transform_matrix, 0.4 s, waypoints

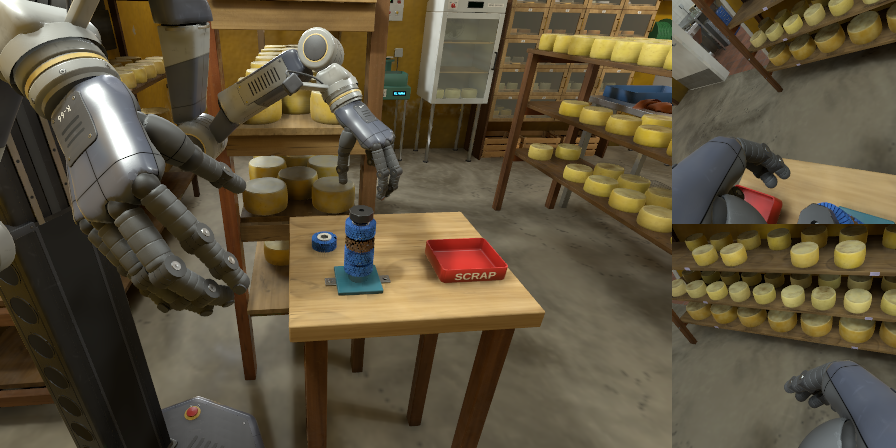R 408 -174 333, 50 47 -73, 46 -85 -24, 96, tips 15 -12 123, 21 106 124, 4 106 125, -13 107 122, -28 104 102. L 415 219 216, 0 0 -100, -93 36 0, 74, tips 15 -2 125, 24 -91 126, 6 -91 125, -10 -40 67, -21 -39 60. Base. Camera 573 -403 485, -28 83 -48, 95 33 2
right matrix: 0.731 0.463 0.501 0.408 0.219 -0.855 0.471 -0.174 0.646 -0.235 -0.726 0.333; gripper: 0.096; thumb: 0.015 -0.012 0.123; index: 0.021 0.106 0.124; middle: 0.004 0.106 0.125; ring: -0.013 0.107 0.122; little: -0.028 0.104 0.102
left matrix: -0.356 -0.935 -0.003 0.415 -0.935 0.356 0.003 0.219 -0.002 0.004 -1.000 0.216; gripper: 0.074; thumb: 0.015 -0.002 0.125; index: 0.024 -0.091 0.126; middle: 0.006 -0.091 0.125; ring: -0.010 -0.040 0.067; little: -0.021 -0.039 0.060
base: 0.000 0.000 0.000

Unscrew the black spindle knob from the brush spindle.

right matrix: 0.731 0.463 0.501 0.408 0.218 -0.855 0.471 -0.174 0.647 -0.235 -0.726 0.333
left matrix: -0.354 -0.935 -0.003 0.415 -0.935 0.354 0.002 0.220 -0.001 0.003 -1.000 0.193; gripper: 0.064; thumb: 0.015 -0.007 0.125; index: 0.024 -0.086 0.126; middle: 0.006 -0.084 0.125
